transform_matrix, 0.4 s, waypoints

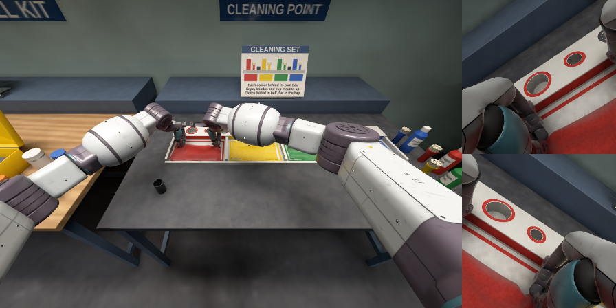R 862 82 34, -9 0 -100, 100 -1 -9, 0, tips 21 55 150, 31 66 153, 6 67 153. L 864 268 33, -9 0 -100, -100 0 9, 0, tips 23 -51 151, 30 -70 153, 6 -71 154. Base. Head 0 46. Camera 202 0 633, 70 0 -72, 0 -100 0
right matrix: 0.006 0.996 -0.090 0.862 1.000 -0.006 0.003 0.082 0.003 -0.090 -0.996 0.034; gripper: 0.000; thumb: 0.021 0.055 0.150; index: 0.031 0.066 0.153; middle: 0.006 0.067 0.153
left matrix: -0.003 -0.996 -0.094 0.864 -1.000 0.003 -0.005 0.268 0.005 0.094 -0.996 0.033; gripper: 0.000; thumb: 0.023 -0.051 0.151; index: 0.030 -0.070 0.153; middle: 0.006 -0.071 0.154
base: 0.000 0.000 0.000
head: -0.001 0.799

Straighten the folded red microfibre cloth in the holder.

right matrix: 0.007 0.997 -0.083 0.866 1.000 -0.007 0.005 0.082 0.005 -0.083 -0.997 0.034; thumb: 0.023 0.066 0.146; index: 0.029 0.057 0.149; middle: 0.006 0.065 0.152
left matrix: 0.003 -0.997 -0.080 0.868 -1.000 -0.002 -0.008 0.268 0.008 0.080 -0.997 0.031; thumb: 0.024 -0.064 0.146; index: 0.030 -0.059 0.149; middle: 0.007 -0.067 0.151
base: 0.000 -0.001 -0.001
head: 0.001 0.799
